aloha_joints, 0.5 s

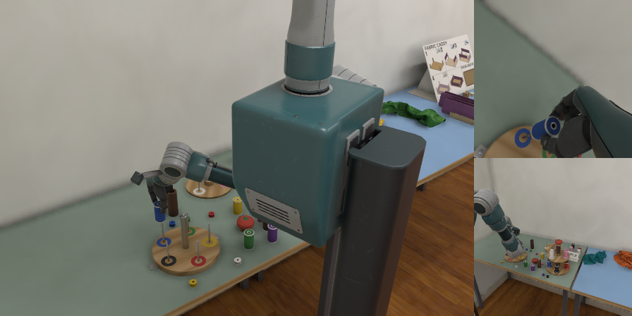R joints 17 13 -32 103 -7 -85 47, 537 -71 152, 0 0 -100, 96 -27 0, 13, tips 15 27 124, 16 66 125, 6 45 63, -10 43 56, -22 42 51. Torso joints 869. Base. Camera -274 576 885, 55 -67 -50, -78 -63 -1
[0.304, 0.219, -0.554, 1.789, -0.130, -1.491, 0.827, 0.14, 0.015, 0.027, 0.124, 0.016, 0.066, 0.125, 0.006, 0.045, 0.063, -0.010, 0.043, 0.056, -0.022, 0.042, 0.051, 0.869, 0.000, 0.000, 0.000]

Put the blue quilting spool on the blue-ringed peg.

[0.285, 0.224, -0.552, 1.759, -0.135, -1.441, 0.836, 0.00, 0.017, 0.040, 0.121, 0.017, 0.054, 0.122, 0.006, 0.045, 0.063, -0.010, 0.043, 0.056, -0.022, 0.042, 0.051, 0.869, 0.000, 0.000, 0.000]
